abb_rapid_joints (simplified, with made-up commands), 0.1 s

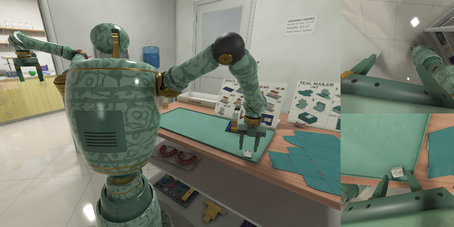R joints 65 147 -110 116 -86 49 -41, 11 -597 49, 0 -1 -100, -29 -96 1, 48. L joints 124 12 63 99 13 136 8, 251 580 335, 0 0 -100, 0 -100 0, 110. Torso joints 246. Base. Camera -642 -295 453, 94 7 -34, 7 -100 -2
T_ROB_R: MoveAbsJ [64.7,146.9,-109.9,115.6,-85.5,48.8,-40.9], v10, fine, tool0;
T_ROB_R: g_MoveTo 48.3;
T_ROB_L: MoveAbsJ [123.7,12.1,62.9,99.4,13.1,135.9,8.4], v10, fine, tool0;
T_ROB_L: g_MoveTo 110.0;
Set_torso [246.0];
Set_base [0.0,0.0,0.0];

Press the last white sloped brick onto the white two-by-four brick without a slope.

T_ROB_R: MoveAbsJ [64.0,144.7,-112.2,114.8,-84.5,45.1,-39.7], v100, fine, tool0;
T_ROB_L: MoveAbsJ [123.7,12.0,62.9,99.5,13.1,136.0,8.4], v10, fine, tool0;
